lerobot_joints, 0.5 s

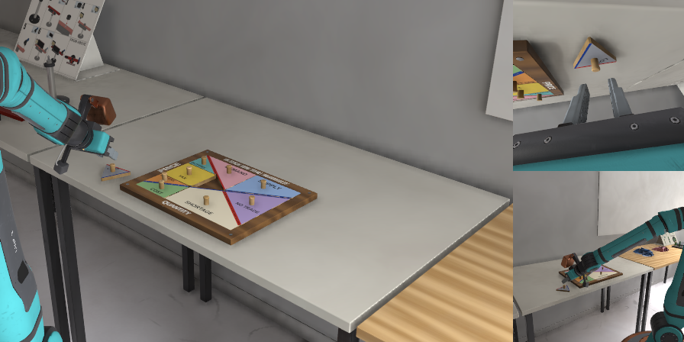R joints -58 -13 135 -61 20 75, 413 436 66, 62 43 -65, -57 82 0, 30. Base. Camera -124 -1105 776, 48 76 -43, 85 -53 1
{"j1.pos": -57.9, "j2.pos": -12.7, "j3.pos": 135.4, "j4.pos": -61.1, "j5.pos": 20.0, "j6.pos": 75.0, "grip.pos": 27, "forward.pos": 0.0, "left.pos": 0.0, "turn_left.pos": 0.0}

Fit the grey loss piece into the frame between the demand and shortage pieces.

{"j1.pos": -57.3, "j2.pos": -9.2, "j3.pos": 136.6, "j4.pos": -73.1, "j5.pos": 18.1, "j6.pos": 87.7, "grip.pos": 27, "forward.pos": -0.1, "left.pos": 0.0, "turn_left.pos": 0.0}
